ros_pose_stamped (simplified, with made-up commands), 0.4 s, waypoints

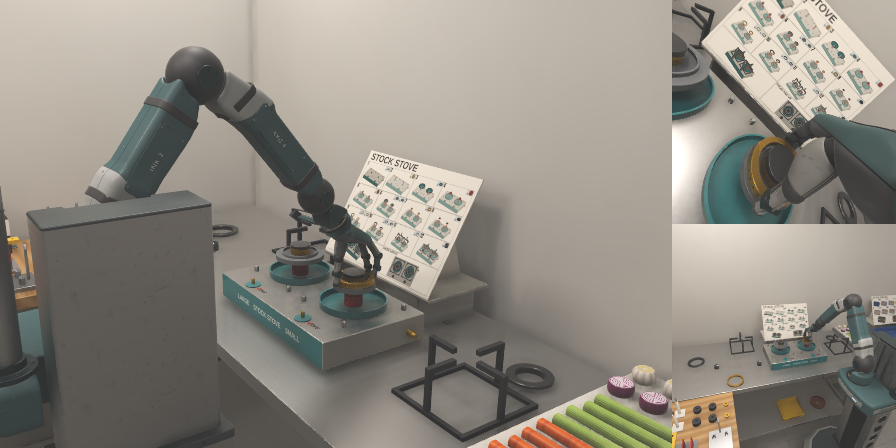R 117 -564 147, 0 -2 -100, 8 -100 2, 83, tips 15 -2 125, 21 97 127, 4 95 125. Base. Camera -1035 274 695, 79 -54 -29, -56 -83 1
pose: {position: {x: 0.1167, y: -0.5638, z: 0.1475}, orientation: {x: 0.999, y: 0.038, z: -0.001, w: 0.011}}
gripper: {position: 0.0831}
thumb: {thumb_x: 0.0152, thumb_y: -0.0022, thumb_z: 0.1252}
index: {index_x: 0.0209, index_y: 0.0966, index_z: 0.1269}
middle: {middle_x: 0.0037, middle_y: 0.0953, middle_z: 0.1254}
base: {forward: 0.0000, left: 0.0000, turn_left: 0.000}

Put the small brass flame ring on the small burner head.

pose: {position: {x: 0.1174, y: -0.5626, z: 0.1474}, orientation: {x: 0.999, y: 0.038, z: -0.001, w: 0.011}}
gripper: {position: 0.0863}
thumb: {thumb_x: 0.0149, thumb_y: -0.0058, thumb_z: 0.1250}
index: {index_x: 0.0208, index_y: 0.0995, index_z: 0.1258}
middle: {middle_x: 0.0038, middle_y: 0.0985, middle_z: 0.1255}
base: {forward: -0.0003, left: 0.0000, turn_left: 0.000}
